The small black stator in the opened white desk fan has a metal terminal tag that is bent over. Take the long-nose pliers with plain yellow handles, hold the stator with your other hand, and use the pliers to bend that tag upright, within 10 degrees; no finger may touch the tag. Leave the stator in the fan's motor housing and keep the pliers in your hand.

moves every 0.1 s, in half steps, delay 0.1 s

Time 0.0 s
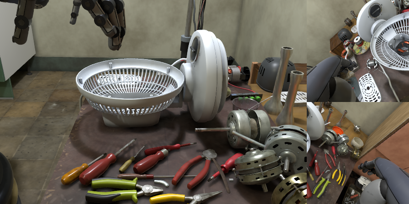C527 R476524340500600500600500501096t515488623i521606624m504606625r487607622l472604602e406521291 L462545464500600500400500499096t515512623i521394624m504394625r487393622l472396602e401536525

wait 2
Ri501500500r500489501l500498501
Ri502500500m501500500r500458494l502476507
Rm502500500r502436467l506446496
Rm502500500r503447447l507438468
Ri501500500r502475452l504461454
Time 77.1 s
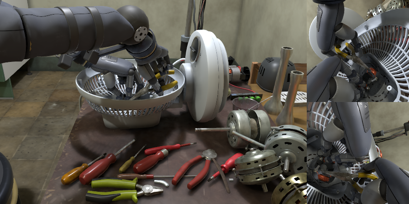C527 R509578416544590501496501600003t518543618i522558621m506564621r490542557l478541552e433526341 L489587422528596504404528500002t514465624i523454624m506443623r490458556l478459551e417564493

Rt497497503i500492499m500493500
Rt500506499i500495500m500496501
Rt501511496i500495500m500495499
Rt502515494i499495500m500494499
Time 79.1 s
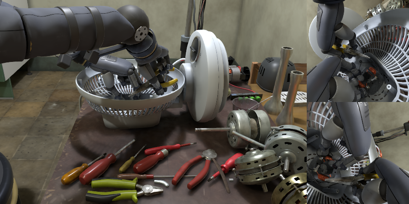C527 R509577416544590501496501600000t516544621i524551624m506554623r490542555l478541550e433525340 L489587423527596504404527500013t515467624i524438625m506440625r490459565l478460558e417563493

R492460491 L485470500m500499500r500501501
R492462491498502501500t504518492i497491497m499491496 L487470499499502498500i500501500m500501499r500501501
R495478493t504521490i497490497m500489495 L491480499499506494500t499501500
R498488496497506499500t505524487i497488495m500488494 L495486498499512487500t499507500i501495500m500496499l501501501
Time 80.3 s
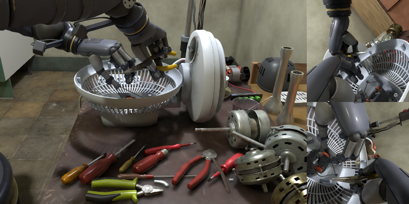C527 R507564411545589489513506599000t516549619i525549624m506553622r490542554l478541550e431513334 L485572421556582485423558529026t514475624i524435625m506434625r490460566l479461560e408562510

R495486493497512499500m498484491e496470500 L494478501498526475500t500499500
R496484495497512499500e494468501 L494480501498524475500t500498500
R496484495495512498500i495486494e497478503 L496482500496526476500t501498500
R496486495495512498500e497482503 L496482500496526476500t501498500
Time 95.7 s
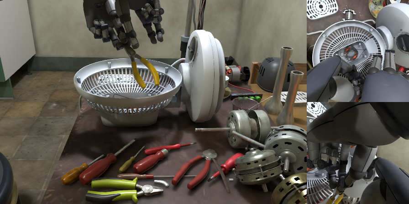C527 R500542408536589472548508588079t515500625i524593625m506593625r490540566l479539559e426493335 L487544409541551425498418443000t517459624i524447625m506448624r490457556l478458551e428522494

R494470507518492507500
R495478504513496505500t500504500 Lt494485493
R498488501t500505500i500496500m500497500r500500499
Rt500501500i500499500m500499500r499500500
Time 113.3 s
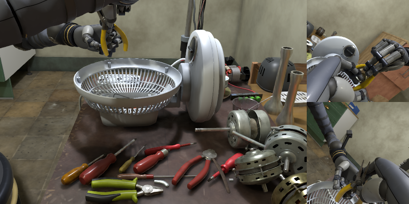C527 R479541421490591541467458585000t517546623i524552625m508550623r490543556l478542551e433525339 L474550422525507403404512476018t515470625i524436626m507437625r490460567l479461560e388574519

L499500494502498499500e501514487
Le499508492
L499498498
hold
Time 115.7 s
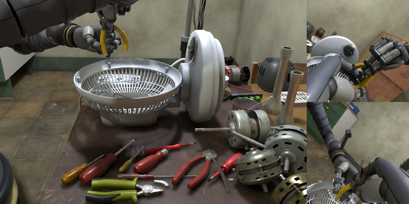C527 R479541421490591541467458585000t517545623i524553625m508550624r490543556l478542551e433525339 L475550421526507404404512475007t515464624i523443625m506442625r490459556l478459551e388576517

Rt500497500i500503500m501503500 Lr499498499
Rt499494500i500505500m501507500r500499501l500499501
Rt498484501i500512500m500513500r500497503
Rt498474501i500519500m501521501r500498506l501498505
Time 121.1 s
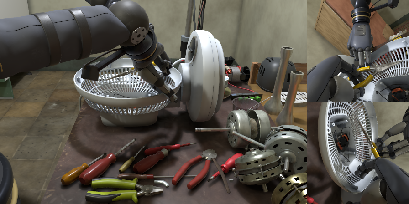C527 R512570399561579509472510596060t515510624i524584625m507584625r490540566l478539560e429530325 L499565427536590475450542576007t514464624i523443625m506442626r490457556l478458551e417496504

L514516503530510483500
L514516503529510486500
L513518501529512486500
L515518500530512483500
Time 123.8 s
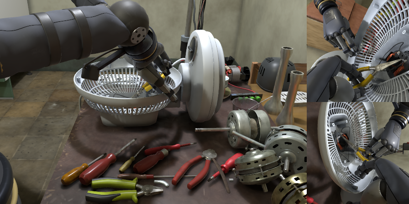C527 R512570399561579509472510596060t515510624i524584625m507584625r490540566l478539560e429530325 L504576434557582494463532587007t515464624i524443625m506442626r490457556l478458551e417512511

L499500494
L501498491
L502498488
L502498488
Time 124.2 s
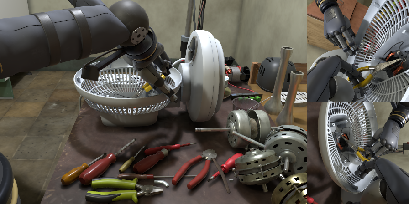C527 R512570399561579509472510596060t515510624i524584625m507584625r490540566l478539560e429530325 L504577433558582494463533587007t515464624i524443625m506442626r490457556l478458551e418513510

L500498489
L501498491
hold
L501500497
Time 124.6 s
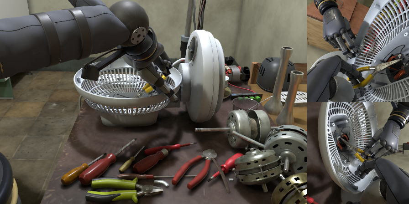C527 R512570399561579509472510596060t515510624i524584625m507584625r490540566l478539560e429530325 L504576431558582494463533587007t515464624i524443625m506442626r490457556l478458551e419513509

hold
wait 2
L499498503
L499496507
L498494512502500499500
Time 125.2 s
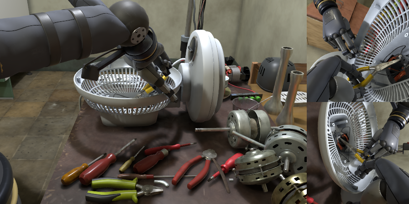C527 R512570399561579509472510596060t515510624i524584625m507584625r490540566l478539560e429530325 L504576431558582494463533587007t515464624i524443625m506442626r490457556l478458551e419513509

L497496514501500497500
L496498510
L495500509
L497502503501500497500
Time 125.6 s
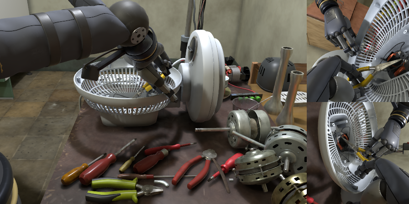C527 R512570399561579509472510596060t515510624i524584625m507584625r490540566l478539560e429530325 L504576434558581494463533587007t515464624i524443625m506442626r490457556l478458551e417513512

L498504501
L498504501
hold
L500498496
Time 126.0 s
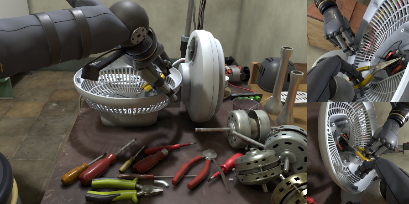C527 R512570399561579509472510596060t515510624i524584625m507584625r490540566l478539560e429530325 L503577434559580495464533587007t515464624i524443625m506442626r490457556l478458551e417515512

L501498493
L502498490
L501498491
L500498489
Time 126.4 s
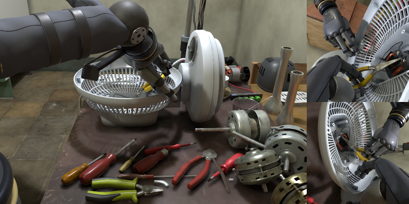C527 R512570399561579509472510596060t515510624i524584625m507584625r490540566l478539560e429530325 L504576433559580494464533587007t515464624i524443625m506442626r490457556l478458551e418515511

L500500489t502482493
L501500493
L500500496
hold
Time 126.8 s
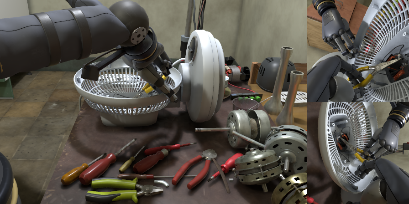C527 R512570399561579509472510596060t515510624i524584625m507584625r490540566l478539560e429530325 L504577431559580494464533587007t515464624i524443625m506442626r490457556l478458551e419515510

hold
hold
R499498498 L499498503501500502500
R500498496 L498496505504498505500
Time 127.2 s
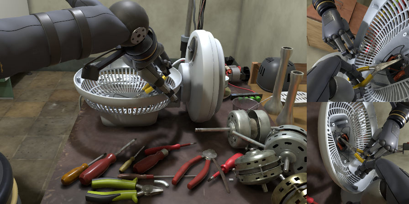C527 R512570399561579509472510596060t515510624i524584625m507584625r490540566l478539560e429530325 L504577431559581495463532587007t515464624i524443625m506442626r490457556l478458551e419514510

R501496493 L499490503510492509500
R502494490 L500486500515484515500
R502492488 L502486495516480517500
R502492488 L507488491516476517500e512424421
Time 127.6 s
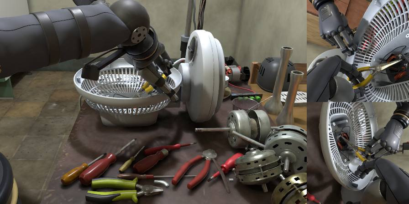C527 R512569397561579509472510596060t515510624i524584625m507584625r490540566l478539560e429529325 L504575431551586508453521586007t515464624i524443625m506442626r490457556l478458551e421500500

R501494493 L509494481516476517500e515444413
R502496495 L512496471515478515500e515462413
L512500471514484513500e514484431
L509502476509490511500
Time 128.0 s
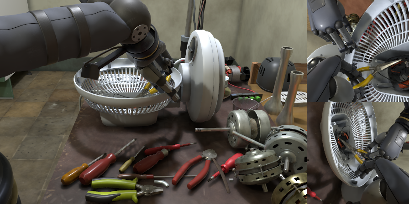C527 R513568395561579509472510596060t515510624i524584625m507584625r490540566l478539560e429529324 L506574427539589525439505579007t515464624i524443625m506442626r490457556l478458551e424492483

L505506487504496509500
L503504497501498506500e506514499
L501502502e504516514
L499500507e501512517
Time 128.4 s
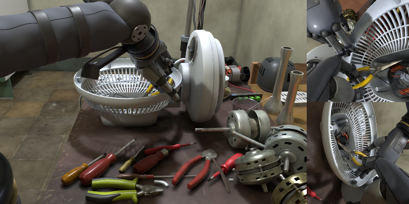C527 R513568396561579509472510596060t515510624i524584625m507584625r490540566l478539560e429529324 L506575426533590527437500577007t515464624i523443625m506442625r490457556l478458551e425494481

L494498511e498508520
L494496516e496506526
L494496518e496506526
L493496518e496506526
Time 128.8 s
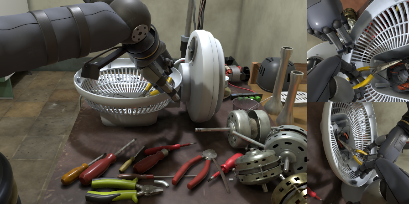C527 R513568396561579509472510596060t515510624i524584625m507584625r490540566l478539560e429529324 L505575429534590527436501577007t515464624i524443625m506442625r490457556l478458551e424495486

L493496514e495508524
L496494510e496508521
L497496508
L499498503
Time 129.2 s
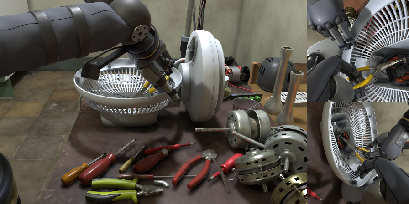C527 R513568396561579509472510596060t515510624i524584625m507584625r490540566l478539560e429529324 L504574431534590527436501577007t515464624i524443625m506442625r490457556l478458551e424497491

hold
hold
L502498495499500503500
L505498491
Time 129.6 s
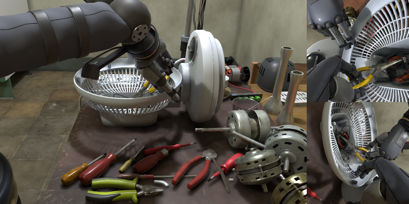C527 R513568396561579509472510596060t515510624i524584625m507584625r490540566l478539560e429529324 L504574431533591527436500577007t515464624i524443625m506442625r490457556l478458551e424497490

L509500485498500505500
L512502482497500508500
L510502483
L508504488497500503500
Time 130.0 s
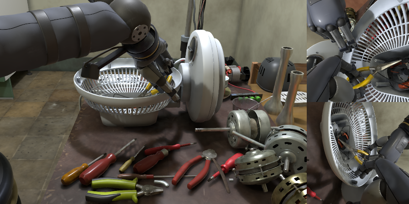C527 R513568396561579509472510596060t515510624i524584625m507584625r490540566l478539560e429529324 L506575428529592525437499577007t515464624i524443625m506443625r490457556l478458551e426499487

L505506491499500503500
L505508496499500503500
L505506496
L505506496
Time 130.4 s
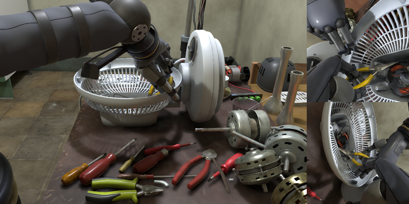C527 R513568396561579509472510596060t515510624i524584625m507584625r490540566l478539560e429529324 L507576426528593525437498577007t517465624i523443625m506444624r490457556l478458551e427501486

L503506497
L502506499t499481493i498510496m500506497
hold
hold
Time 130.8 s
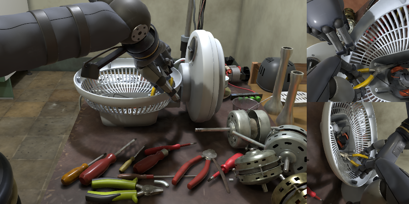C527 R513568396561579509472510596060t515510624i524584625m507584625r490540566l478539560e429529324 L507577426528593524437499577006t517465624i523443625m506445624r490457556l478458551e427501485

Lm500505498
hold
hold
L500500500e500496496
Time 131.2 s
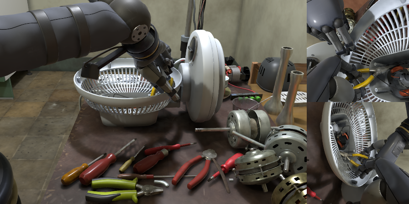C527 R513568396561579509472510596060t515510624i524584625m507584625r490540566l478539560e429529324 L507577426528593524437499577007t517465624i523443625m507444624r490457556l478458551e427501485

L500498500e499492494
hold
Le501512508
L501498502
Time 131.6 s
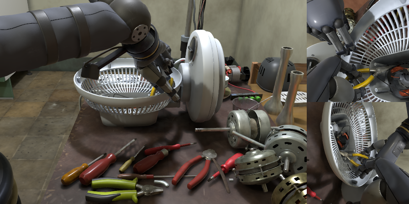C527 R513568396561579509472510596060t515510624i524584625m507584625r490540566l478539560e429529324 L507576425528593525437499577007t516465624i523443625m507444624r490457556l478458551e427501485

L501498502
hold
Lt499480493
hold
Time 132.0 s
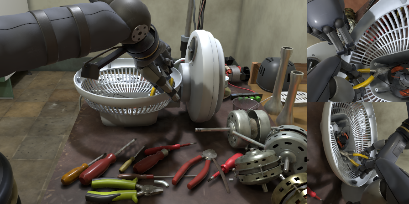C527 R513568396561579509472510596060t515510624i524584625m507584625r490540566l478539560e429529324 L507576426528593525437499577007t516465624i523443625m507444625r490457556l478458551e427502486

hold
L500498500
R500502500e500492500 L500490500e501490497
Re500488500 L500480500e501480497
Re498484501 L500470500e501472497
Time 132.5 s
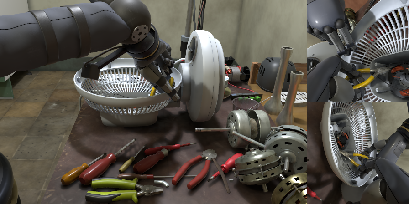C527 R513569396561579509472510596060t515510624i524584625m507584625r490540566l478539560e429528324 L508575426528593525437499577007t516464624i523443625m507443625r490457556l478458551e427500486

Re498484501 L500468500e502468499
Re499484503 L500466500e502466499
R500500500e499486503 L497468499t499485494i499507498m499507497e500468500
Re499488503 L497474499t499489496i500501500e500474500
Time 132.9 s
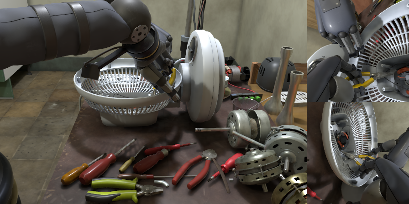C527 R513568396561579509472510596060t515510624i524584625m507584625r490540566l478539560e429524324 L508568426528593525437499577003t515462624i523447624m507441626r490457556l478458551e427493486

R498498501 L500482500m499509496e500484500
R498498501 Lt499490496m499510495e500494500
hold
hold
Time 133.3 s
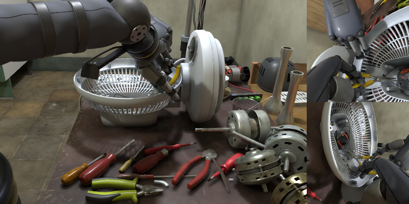C527 R513569396561579509472510596060t515510624i524584625m507584625r490540566l478539560e428523324 L508565426528593524437498577003t515461624i523447624m507440626r490457556l478458551e427491486

hold
hold
R500500500e501496502 L500492500e500492500
Re499492503 L500484500e500484500
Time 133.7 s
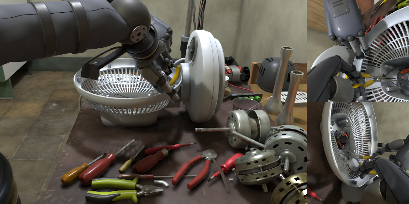C527 R513568396561579509472510596060t515510624i524584625m507584625r490540566l478539560e428523324 L508565426528593524437498577003t515462623i523447624m506441626r490457556l478458551e427490486

R500500500 L498478501e500480500
R500498500 L498484501e500484500
L500492500
hold
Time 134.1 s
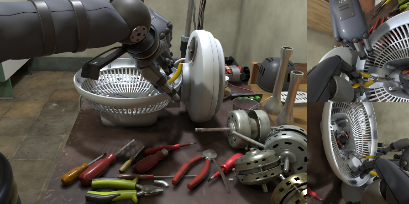C527 R513568396561579509473510596060t515510624i524584625m507584625r490540566l478539560e428521325 L507562426528593525437498577003t515462623i523447624m506441626r490457556l478458551e427487486

hold
hold
Rt500502500i500499500m500499500
R496496502504496500500t500511500i500491500m500491500 L496496502498500501500
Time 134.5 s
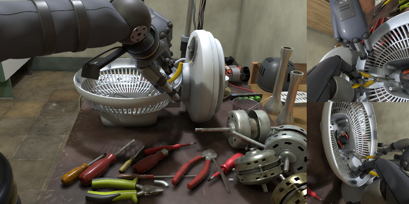C527 R513568396561579509472510596060t515510624i524584625m507584625r490540566l478539560e428521325 L508562426528593524437498577003t515462623i523447624m506441626r490457556l478458551e427487486

R493490505510494502500t500513500i500488500m500488500 L493496503496500500500
R488484507517490504500t500512500i500488500m500488500 L489494505490500498500i500500501m499511495
R485476511523488503500t500502500i500496500m500496500 L485492506486500497500
R483476512528486503500t500506499i499497499m499497499r500500499l501500499 L480492509484500498500
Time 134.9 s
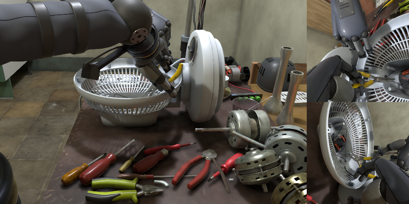C527 R510565398558578522466499594034t515522624i524571625m507572625r490540566l478539560e427525323 L505561426528594518437504577003t515461623i523446625m506441626r490457556l478458551e425487490

R482476514528486503500t500501500i500497500m500497500r501500500l501500500 L478494509484502498500
R482484514527486502500t500503500i500496500m500496500r501500500 L478496509483502496500
R483492516525486502500t500500501i500499500m500499500r500500501 L478500509483502496500
R484500518525486502500t501511498i499496499m500496499r499500499l500501499 L480504509484500498500t498491497i500501499
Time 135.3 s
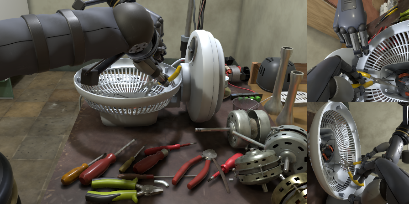C527 R507561401554574541458482589030t515524624i524568625m506569625r491540566l479539559e426531323 L501560428531595508438513577003t515461623i523446625m506441626r490457556l478458551e422487498

R483506520523486503500t500502500i500499500m500498500r499500500l500501500 L480506509484500498500
R483512520523488503500t500508498i500496499m500496499r500500499l500500499 L481506506486502497500
R481510521523488503500t499496501i500501501m500500501r500500501l500500501e498526516 L481506506486502497500
R483510520521488504500 L482506508486502497500i500503499
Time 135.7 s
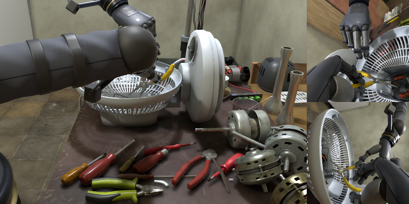C527 R503563406548566558450466580021t515530623i524566624m506566624r490540566l479539559e425537326 L497561429532595498439523576003t515462623i523447624m506441626r490457556l478458551e420491506

R483510520521488504500l500500501 L480506509486502497500
R483510520523488503500 L482506508486500497500
R484510518520488502500 L487504505488500498500t498489496m500511494
R487508516516490502500 L491502504493500499500
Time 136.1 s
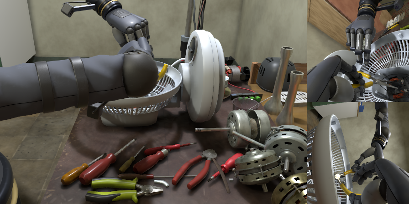C527 R499564411540556572444453568026t515526624i523568626m506567625r490540566l478539560e424543332 L494563430534593488439532573002t515462624i523449624m506441626r490457556l478458551e416498513

R491504510511494500500 L492500501495500498500
R495502504504498500500 Lm499512494
hold
Lt499488496i499501499
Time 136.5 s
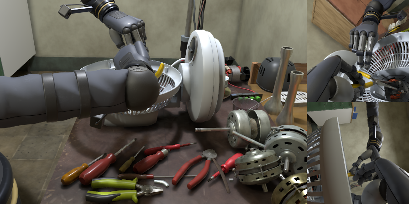C527 R498565413537552577442448563026t515526624i523568626m506567625r490540566l478539560e424544334 L492563431534593485440534572002t515462623i523449624m506441626r490457556l478458551e415500515

hold
R500500500 Lt499487495m500513493
R503502501501504502500
R503506503502510506500
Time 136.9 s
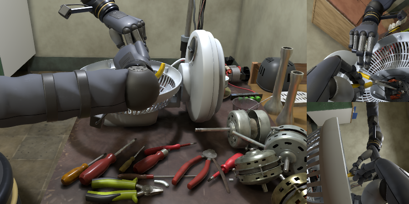C527 R498565413537552577443448563026t515526624i523568626m506567625r490540566l478539560e424544334 L493563430534593485440534572001t515461623i522449623m506441626r490457556l478458551e415500515

R505510507504518509500
R508512509505522511500 L500498500
R508514509503522512500
R509514511504518509500
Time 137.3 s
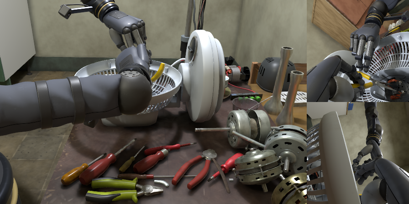C527 R500568414543553573455443569026t515526624i523568626m506567625r490540566l478539560e421549331 L493563430534593485440534572001t515462623i522449623m507441626r490457556l478458551e415500515

R507512512502510506500
R505510513
R507508512
R507506512
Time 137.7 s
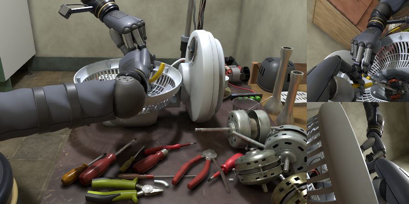C527 R501570417546554571462440571026t515526624i523568626m506567625r490540566l478539560e421550334 L493563430534593485440534572001t515462623i522449623m507441626r490457556l478458551e415500515

R506504508
R504504505
hold
hold
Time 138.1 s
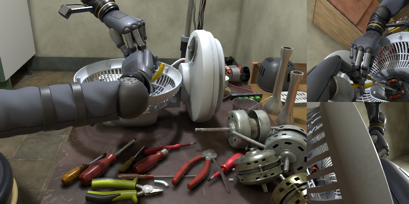C527 R503571418546554571462440571026t515526624i523568626m506567625r490540566l478539560e422550336 L493563430534593485440534572001t515462623i522449623m507441626r490457556l478458551e415500515

hold
R499498503501502497500t500506500i500494500m500495500
R499500503502504495500
R501500502502504495500t500506500i500494500m500495500
R501500502503504497500t500505500i500494500m500495500
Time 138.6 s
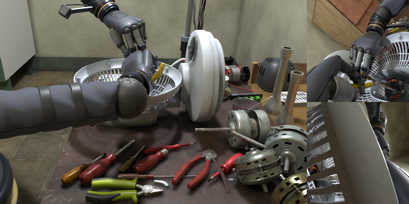C527 R503571419549552570462441571017t515531625i523563626m506563625r490540566l478539560e421551336 L493563430534593485440534572001t515462623i522449623m507441626r490457556l478458551e415500515

Rt500505500i500494500m500495500
Rt500505500i500494500m500495500
Rt501500500i500493500m500495500
Rt501503499i500497499m500499499
